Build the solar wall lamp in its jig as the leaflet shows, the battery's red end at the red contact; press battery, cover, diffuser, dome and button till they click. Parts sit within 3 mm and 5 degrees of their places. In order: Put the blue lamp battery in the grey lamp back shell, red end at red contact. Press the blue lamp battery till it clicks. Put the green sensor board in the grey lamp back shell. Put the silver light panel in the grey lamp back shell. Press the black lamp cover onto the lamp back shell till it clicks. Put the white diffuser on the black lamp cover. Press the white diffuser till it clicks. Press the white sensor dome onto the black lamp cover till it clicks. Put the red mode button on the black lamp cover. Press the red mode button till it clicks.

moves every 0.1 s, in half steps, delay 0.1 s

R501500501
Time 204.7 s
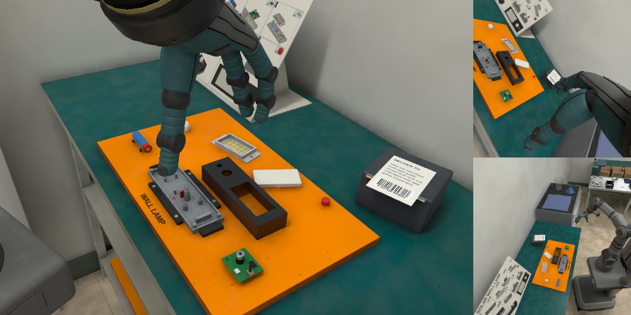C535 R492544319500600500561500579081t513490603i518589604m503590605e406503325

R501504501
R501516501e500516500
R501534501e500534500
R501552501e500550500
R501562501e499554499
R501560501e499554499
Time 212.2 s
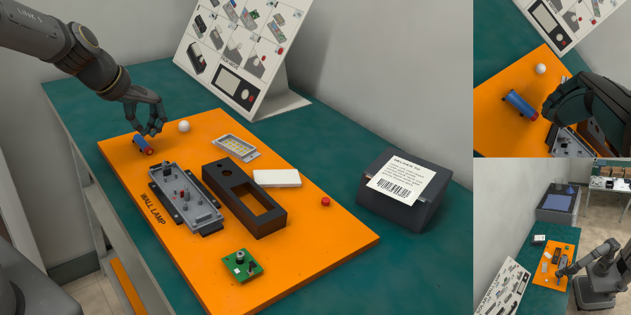C535 R457609421501600497585501553000t513534602i517543604m503547604e400528343

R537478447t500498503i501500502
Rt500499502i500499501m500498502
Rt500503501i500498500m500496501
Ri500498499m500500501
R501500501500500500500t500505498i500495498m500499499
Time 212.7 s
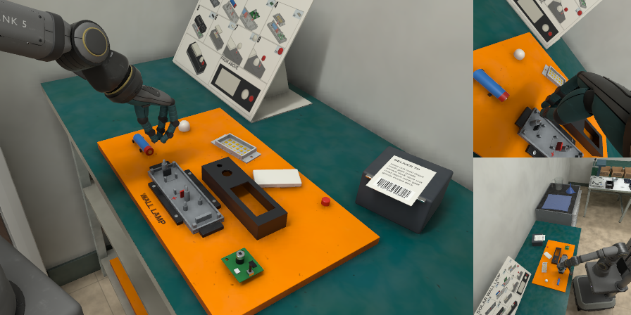C535 R463605412502600496584500554000t513533605i518543606m503544606e395528341

R494500513t500501499i500499500m500503500
R482502529501498501500t500491500i500510501m500511500
R469506547503498503500t500482500i501522501m500517500
R458512562t500481501i500520500
R458520562503498503500t500487500i500514499m500512500
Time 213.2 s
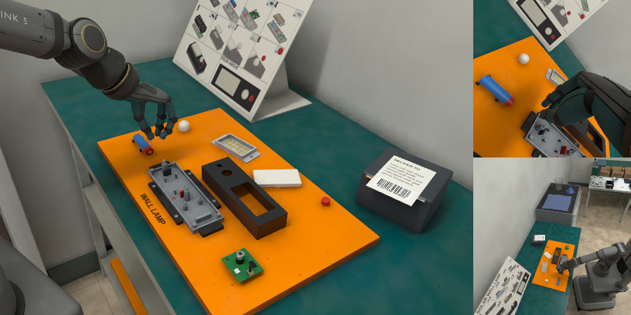C535 R459606417502600497584500554019t512524605i518555607m503556605e398528343

R461526556504498504500i499506499
R473526543506498502500
R483526528506498502500
R493522517
hold
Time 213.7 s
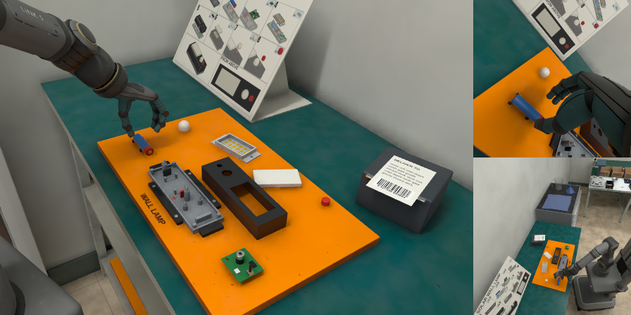C535 R452611427500600499583500555037t512515605i518565605m503565605e417529343

hold
hold
R503518500t500502500i500498500m500499500
R503536500t500506500i500495500m500495500
R501542499500498500500i500495500
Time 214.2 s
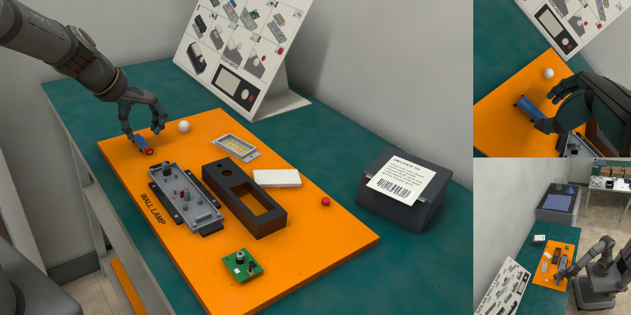C535 R452613428500600500583500555037t512515605i518564605m503565605e419529343

R500532500t500505500i500494500m500495500
R500516500t500505500i500494500m500495500
Rt500504500i500494500m500495500
R501502499t500504500i500494500m500495500
Rt500504500i500494500m500495500
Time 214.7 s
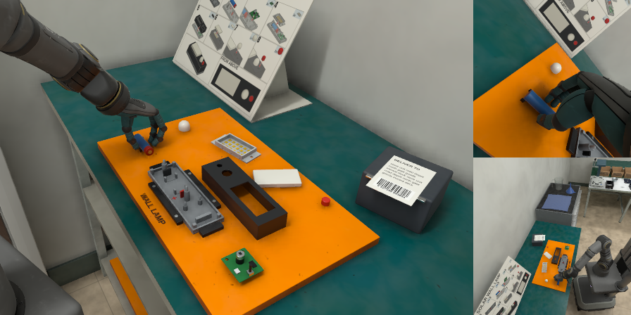C535 R452619428500600500583500556020t512523605i518555606m503556605e424530345

Rt500504500i500494500m500495500
Rt500505500i500499500m500495500
Rt500503499i500496499m500498499
Rt501510497i500492497m500497498
Rt502515495i499488496m500495497
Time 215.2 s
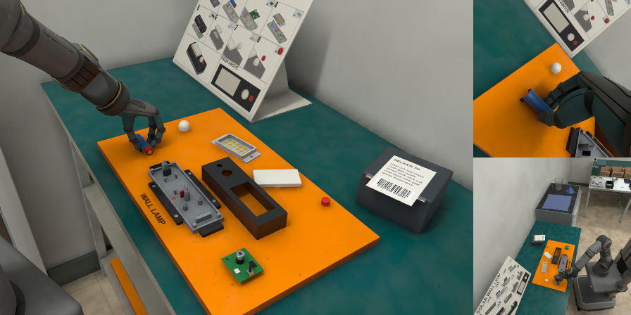C535 R452619428500600500583500556014t513525605i518552606m503553606e423530345

Rt502516494i499488495m500494497
Rt501516494i499487495m500492497
R501496499t501515495
R505476494
R510456485
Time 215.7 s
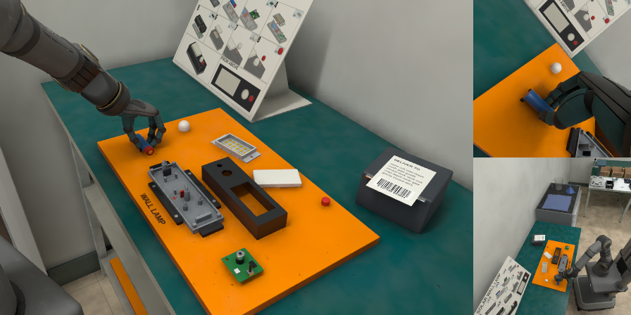C535 R452619428500600500583500556012t512528604i518551606m503553606e423530345

R519448469497502497500
R527452457e361490500
R535456448496502496500e375500502
R546454436497502497500e410504487
R557456417496502496500
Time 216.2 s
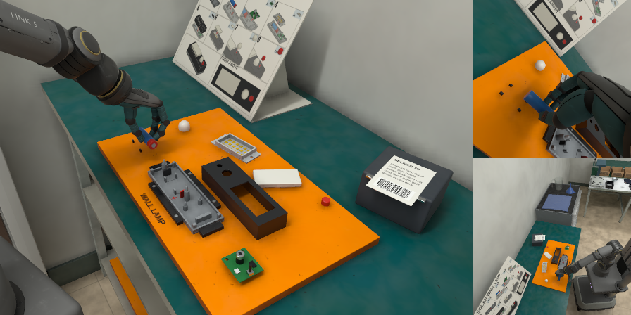C535 R456610421501600498583500555011t512527604i518551605m503551605e402528344

R564472404494502498500
R564490404494500498500
R555514417494502498500
R543534437
R526542459496502496500
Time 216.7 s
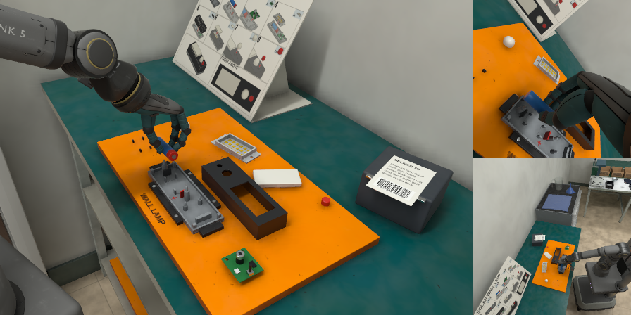C535 R469606401504600495584500554011t512527604i518551605m503551605e394528338

R514542478
R505530491
R503516497
hold
hold
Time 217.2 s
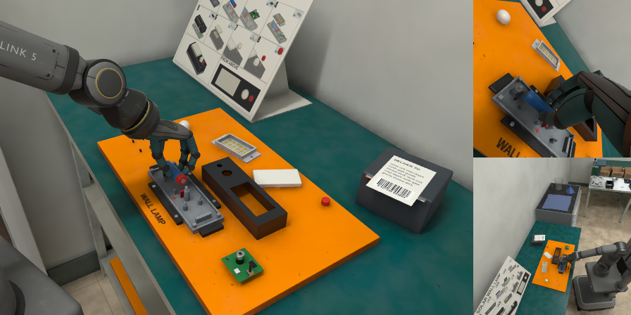C535 R472613397505600493584499554011t512527604i518551605m503551605e396528340

R501504501499500501500
R501508501
R501510501
R501510501
R500508503
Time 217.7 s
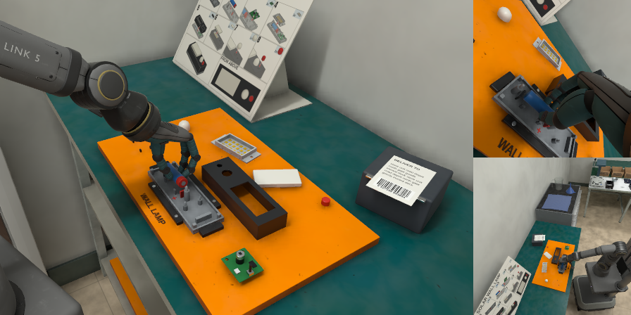C535 R472614397505600492584500554011t512527604i518551605m503551605e397528340

R499504504501500501500
R499504504503500503500
R501506501507500504500
R503510497510500506500
R504510496512500508500
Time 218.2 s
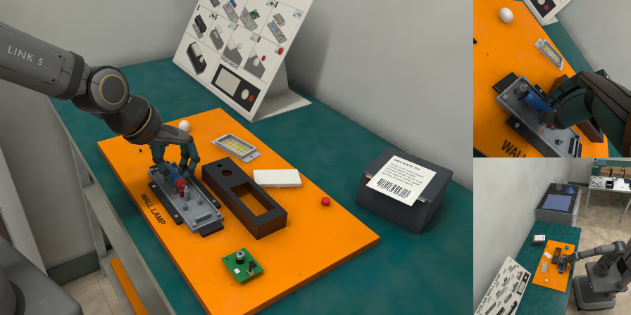C535 R472615397503600495584500554011t512527604i518551605m503551605e398528340

R503506497510500506500
hold
hold
hold
hold
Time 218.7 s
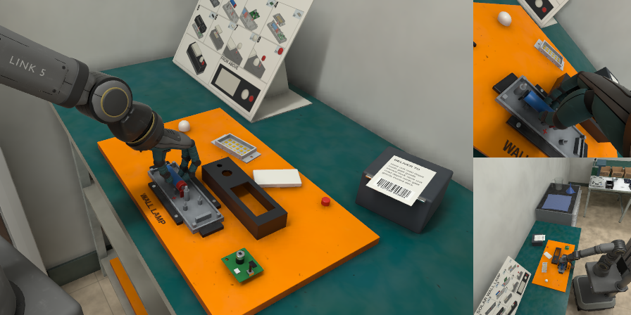C535 R472616397500600501584500554012t512526604i518551606m503551605e400527339

Rt501508498i500494498m501497499
R500500500t500499500i500499500m500499500
Ri500501500m500501500
R500498500t500499500i500502500m500502500
R503488500t500498500i500502500m500502500
R503478500t500497500i500502500m500503500
R500474500t500495500i500506500m500505500
R496478499
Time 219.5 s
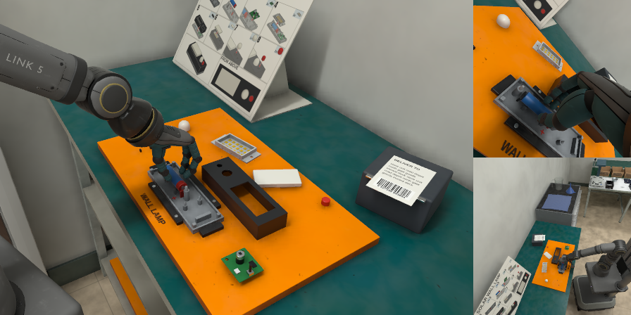C535 R472613397500600500584500554020t512522605i518555606m503556606e398528338

R486486498
R478494494t501499500
R477502493
R481506494
R489516498
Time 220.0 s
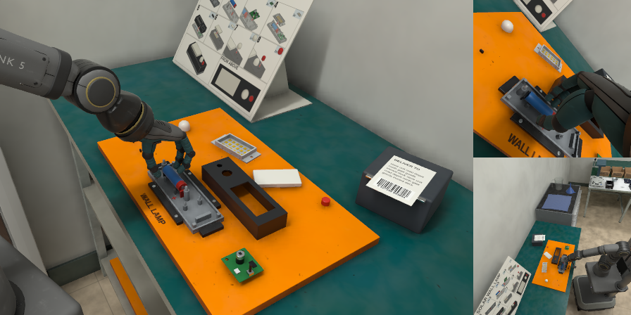C535 R468612396500600500584500554026t513520604i518559606m503558606e393528336

R494520500499500501500
R500522500
R500520500i500499499
R499520499
R501514499m501502501
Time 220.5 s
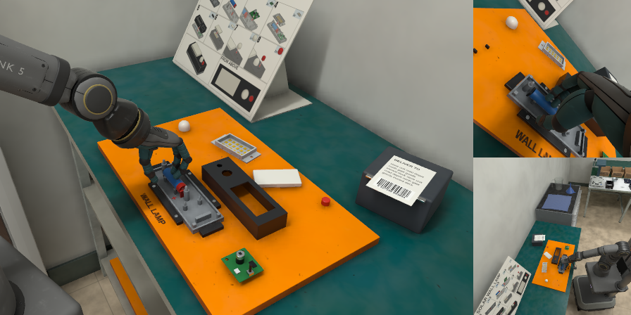C535 R467615396500600500584500554025t513520604i518559605m503557605e394528337

Rm501503501
Ri499499500m501504501
R499506499m500504502
R499498499i499499501m500505502
R499492499
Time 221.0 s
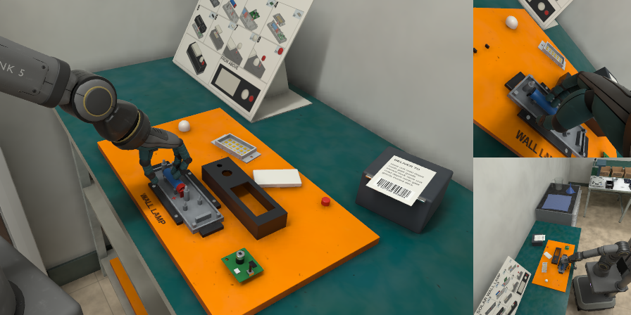C535 R467615396500600501584500554026t513520604i518560605m504557605e394528337

R501486499
R503486500m500503501
Rm500499500
R501496501m500498499
Ri500501500
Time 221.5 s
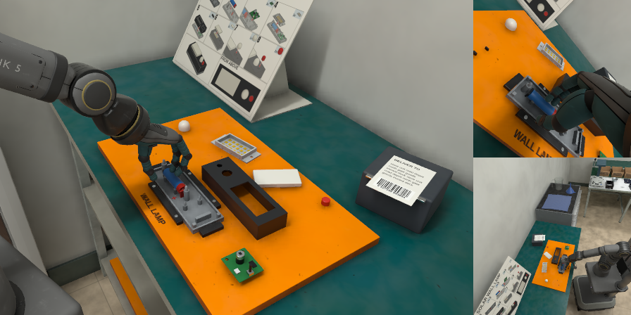C535 R467613396500600500584500554027t513520604i517558606m504561606e393528336

hold
R504498498t500498500i500503500m500502500
R513492485t500497500i500503500
R525482469
R542478447m500501500
R558478429
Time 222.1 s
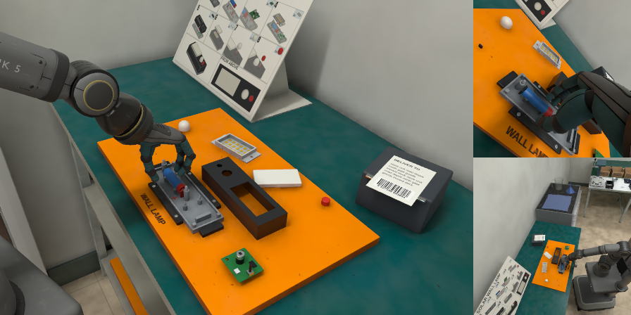C535 R470610391499600500584501554031t513517604i517561606m504561605e393528334

R570482415
R575486409
R575490406
R575494406
R573498409
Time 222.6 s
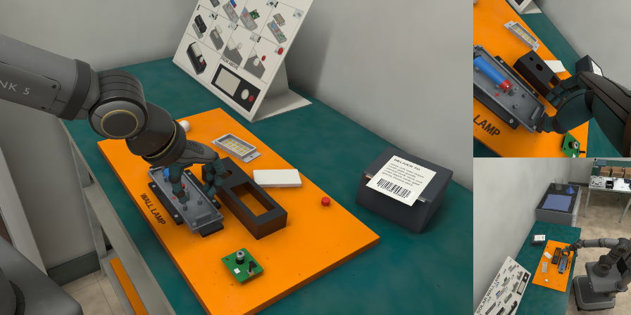C535 R484607374499600500584501554032t513517604i517561606m504562605e397528330

R570502415
R561506426
R550508438
R537512452
R528514466
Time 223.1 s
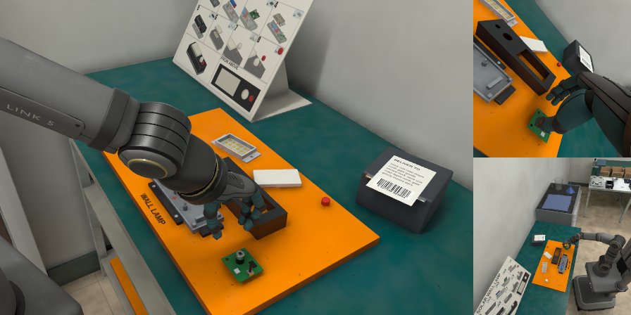C535 R497608356499600500584501554032t513517604i517561606m504562605e408527332

R516510482
hold
hold
hold
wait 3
R500502503
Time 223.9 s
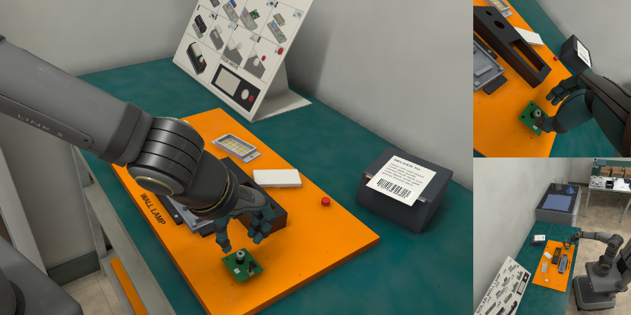C535 R499610354499600500584500554032t513517604i517561606m504562605e410527333

hold
hold
hold
R500518500t500503500i500496500m500497500
R501536499t500509500i500490500m500492500
R501542499t500512500i500487500m500488500
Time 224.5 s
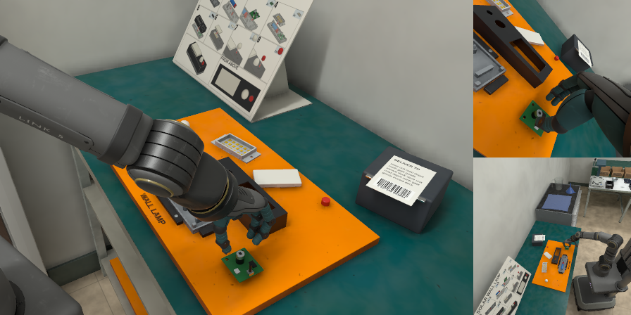C535 R499611354499600500584500554029t513518604i517560606m504560605e410527333

R503532500499502499500t500511500i500493500m500490500
Rt500504500i500495499
Ri500497499m500499499
Rt501506498i500492498m500498499
Rt501512495i500490497m500496498
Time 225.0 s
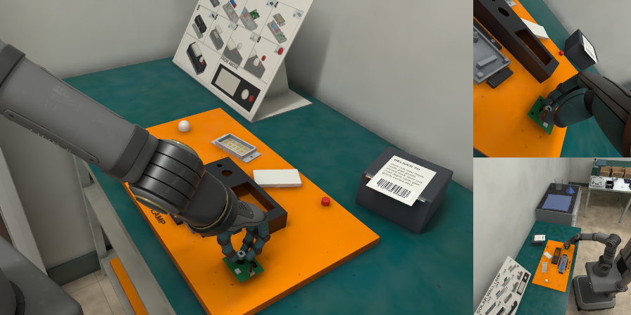C535 R499617354500600499585500553008t513528605i517548605m504549605e413527335

Rt501511496i500492498m500497499
Rt501508497i500495498
Ri499495498
hold
hold
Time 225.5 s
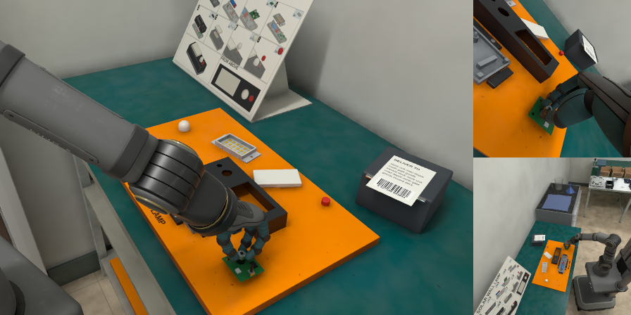C535 R499617354500600499585500553005t513530604i518546605m504549605e413527334

R500500503
R492490515501498499500t501508498i500494498m500497499
R479478532
R462470557t501509498
R448468577500498500500t501509497i499494498m500496498
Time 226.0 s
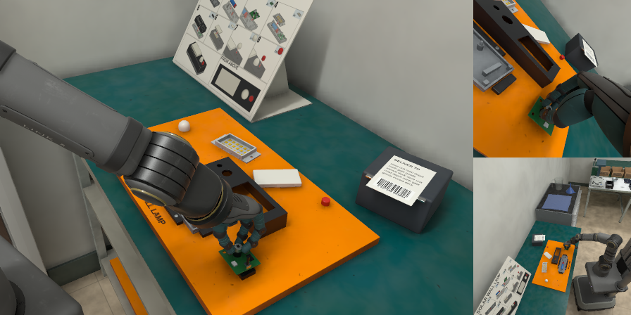C535 R497614357501600500584499554005t513530604i518546605m503549605e411527334

R440472591501496499500
R440476591501496499500t501507497i499495498
R444486584501496499500t501506498m501497499
R452494572
R465508554501498501500t501508498
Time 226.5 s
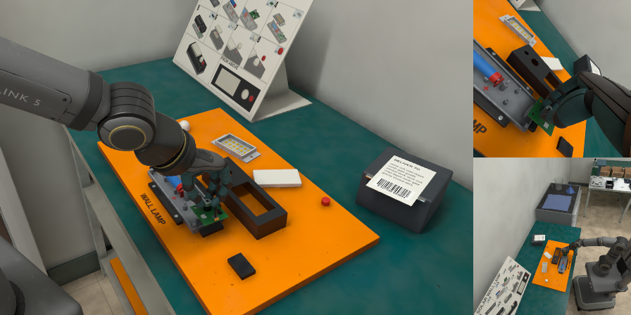C535 R484609377502600500583498556005t513530604i518546605m504548605e400528331

R477516535501498501500
R488516519
hold
Rt501507498i500496499
Rt501506498
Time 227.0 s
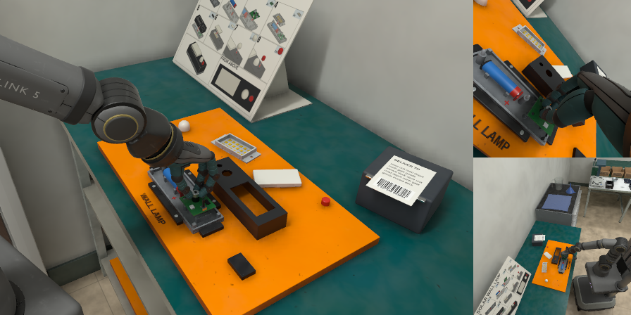C535 R481612382502600501582498557005t513530604i518546605m504548605e400527332

Rt501505499
Rt500502499i500498499m500498499
R501502501503500497500
R500506500504502496500
R500508500504502496500
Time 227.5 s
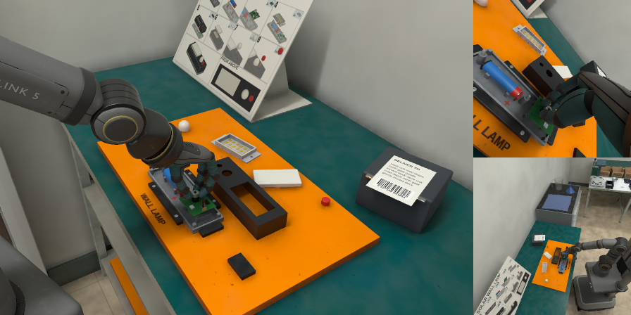C535 R481612382503600502582496557006t513529604i518546605m504548605e400528331

R501510501t501506498i499497499
R501510501503500500500t501508498i499496499m500498499
R501512501t501508498m500497499
R500510500t501508498
R503510500t501507498
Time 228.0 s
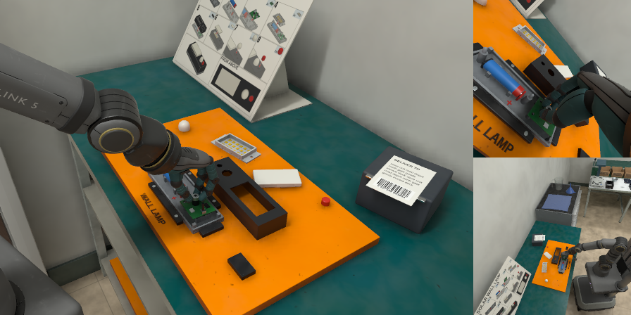C535 R481614382504600504583495556005t513530604i518546605m504548605e401527331

Rt500505499
Rt500504499i500496499m500497499
Rt500503499i500497499m500498499
Rt500503499i500498499
Rt500502499m500499499
R500500500i500499500
Rt500501500m500499500
R500498500t500499500i500501500m500501500
R501498501m500501500
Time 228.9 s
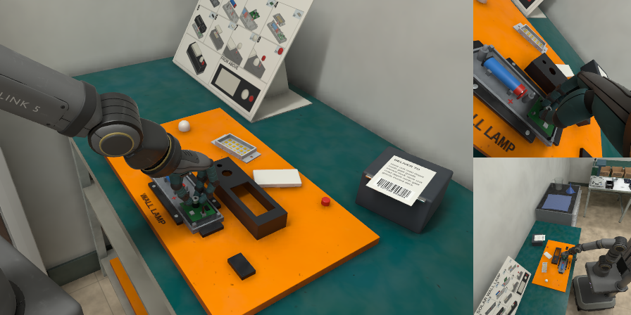C535 R481615382504600504583495556006t513528604i518546606m503548605e402527331

R501498501t500498500i500502500m500502500
R501498501t500497500i500503500m500503500
R501494501t500494500i500508500m500506500
R503478508t500489500i500513500m500511500
R507462519499498499500t500485500i500517500m500515500
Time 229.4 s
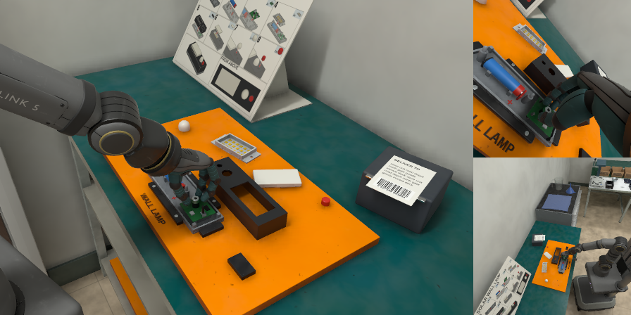C535 R481614382504600504583495556020t513522604i518554605m503555605e401527331

R518458548497494500500t500482500i500519500m500518500
R529464576497490503500t500482500i500518500m500518500
R537478603497488503500t500489500
R539490612497486503500
R541500617499486501500
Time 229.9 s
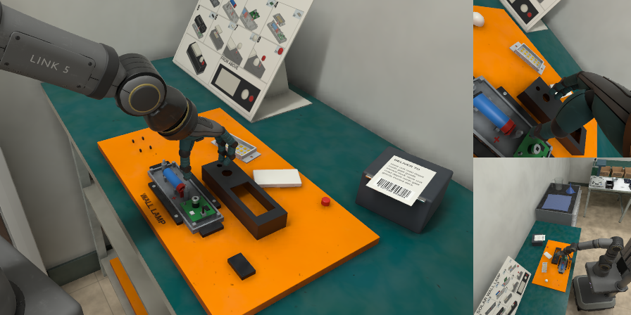C535 R487607398502600501579497562063t513502604i518577606m503577605e409527338

R541506617499486501500
R539510612499488501500
R537514605499488501500
R532518593501490501500
R527520578501490501500
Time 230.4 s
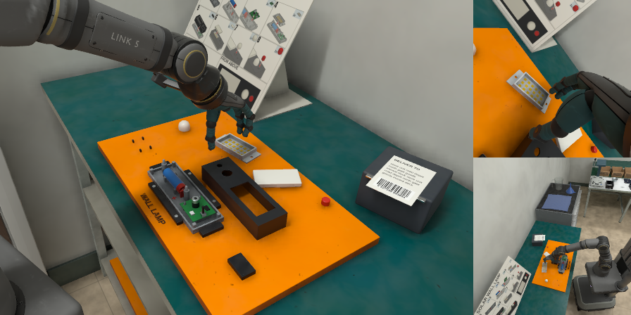C535 R495609422500600500573500569064t513501604i518577606m503578605e426532351

R520522558
R514520539500496500500
R508514521
hold
R501502501
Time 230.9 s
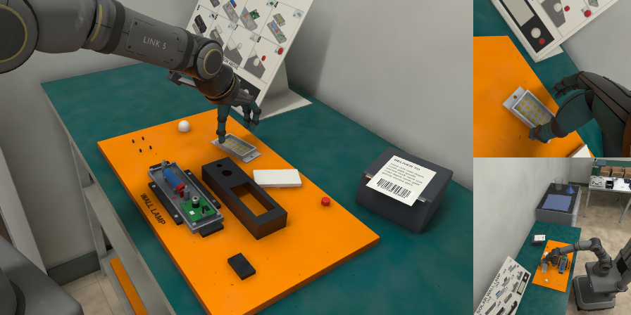C535 R498613430500600500570500571064t513501604i518577606m503578605e432536357

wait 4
R501498499
hold
hold
R501500499
hold
hold
R500520500500498500500t500506500i500496500m500495500
R500536500
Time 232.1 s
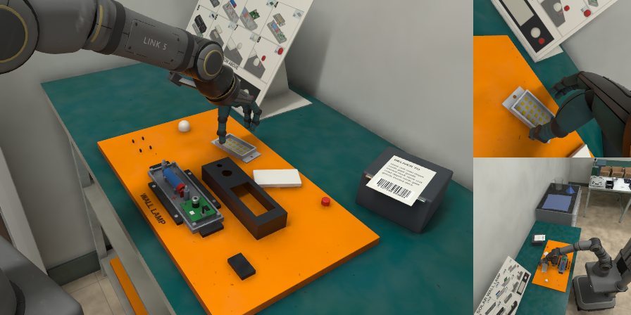C535 R498613430500600500570500571062t513502604i518577606m503577605e432536356

R500542500m500495500
R500532500t500505500i500496500m500495500
Rt500505500i500496500m500495500
Ri500496500m500495500
Rt500504500i500496500m500495500
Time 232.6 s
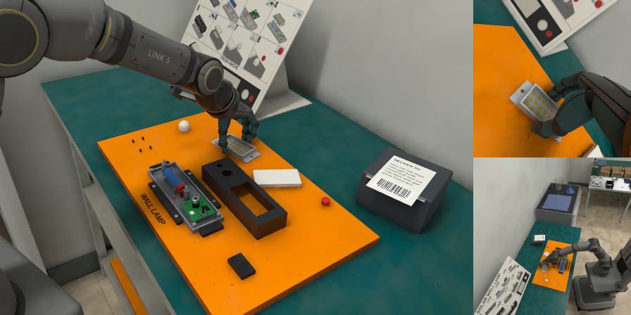C535 R498619430500600500570500572047t513510604i518570606m503569605e434538358

Rt500504500i500495500m500495500
Rt500504500m500495500
Rt500499500i500495500m500501500
Ri500495500m500501500
R501496499t500503500i500498500m500499500
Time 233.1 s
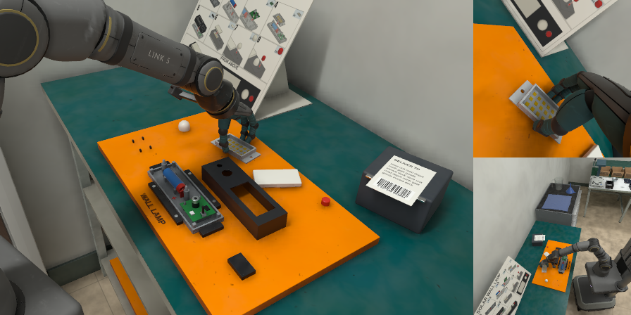C535 R498619430500600500570500572042t513511605i518565606m503566605e434538358

R498476496500502500500t500511499i499496499m500496499
R492450488500504500500t501516498i499494499m500495499
R473430468500508500500i499492499m500495499
R451424443500514500500t501515497i500491498m500494499
R432436420500516500500t501514498i500490498
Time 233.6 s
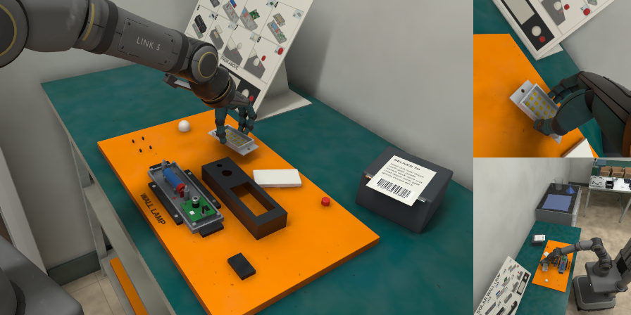C535 R494610425500600500573500568039t513513604i517565605m503565605e427533353

R422454407500518500500
R418476400499518501500i500491499
R419492401499518501500
R428508412499516501500
R441520428499514501500
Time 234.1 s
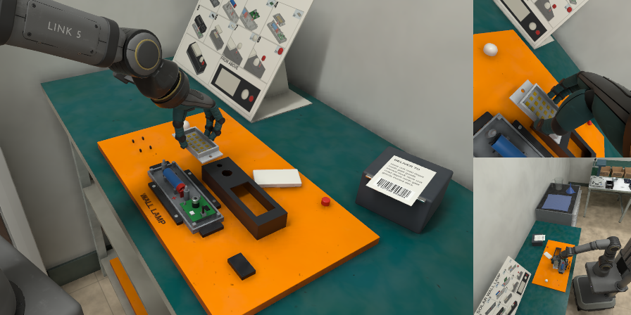C535 R477604405501600501581499558039t513513604i518565605m503565605e406527336

R459530450499510501500e453504474
R474534469
R488526484499504501500
hold
hold
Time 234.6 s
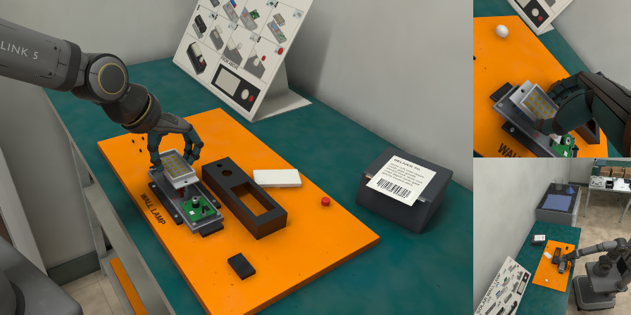C535 R471609398500600501584499554039t513513604i518565605m503565605e400528333

R501500501499500501500
R501500501
hold
hold
R501504501496498499500
R501506501493498496500
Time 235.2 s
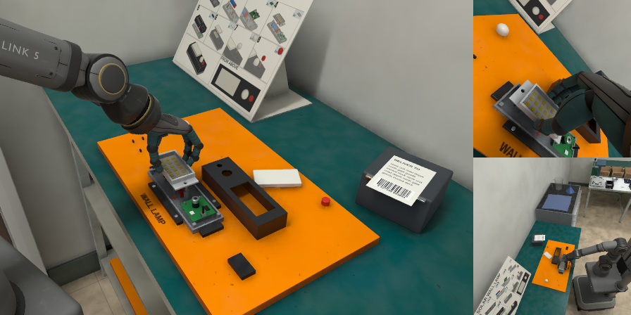C535 R471609398500600500584500554039t513513604i518565605m503565605e400528333

R501510501
R501510501
R501512501
R501512501
R501512499
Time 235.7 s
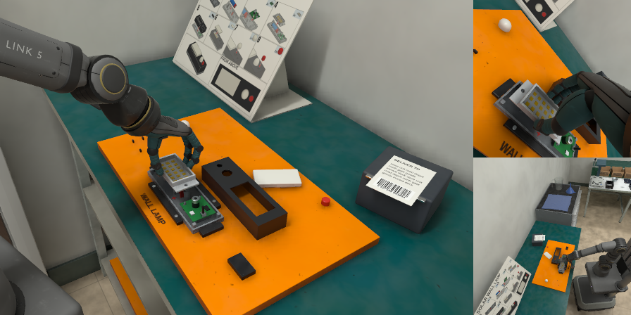C535 R471612398502600497584500555039t513513604i518565605m503565605e401527335

R500510500
hold
R501502501
hold
hold
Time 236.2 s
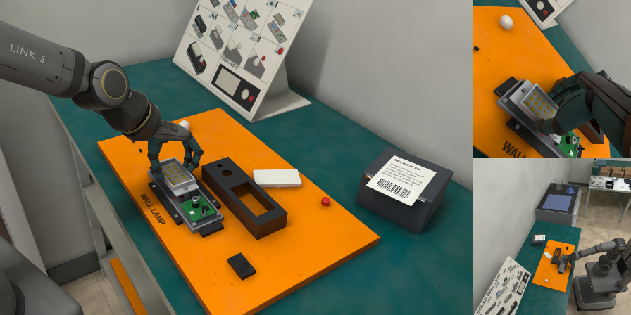C535 R471613398502600497584500555039t513513604i518565605m503565605e401527335

hold
Rt500511498i500493499m500496499
Rt500504500i500498500m500499500
R500498500t500499500i500501500m500501500
Rt500499500
R500496500t500498500i500502500m500502500
R503492500t500498500i500502500m500503500
R510476498t500495500i500506500m500506500
R520458496t500490500i500511500m500511500
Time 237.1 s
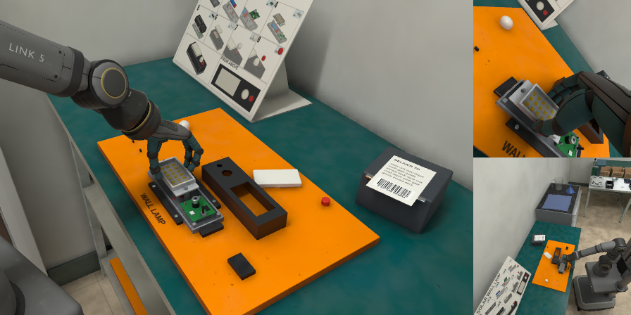C535 R471612398502600497584500555045t513510605i518567606m503568605e401527334

R549454487501500501500t500486500i500515500m500514500
R578460478t500487500i500513500m500512500
R603478471503502503500
R609494471t500497500
R599508473503502500500
